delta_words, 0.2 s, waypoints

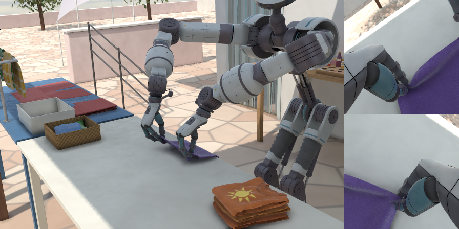R -95 688 1835, 36 93 12, -79 37 -49, 0, tips 22 44 154, 30 62 155, 6 65 155. L 37 697 1666, 3 100 6, 85 -6 52, 0, tips 21 -48 153, 32 -66 155, 6 -66 155. Base. Camera 747, -2 30 95, 100 5 0

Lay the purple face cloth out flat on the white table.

R left 25 down 15 near 15 tipaway 1 tipright 2 open 1t504540482i499475487m501487493 L left 24 down 13 near 14 tipnear 1 tipleft 2t505466484i497524489m501514493 B500499500
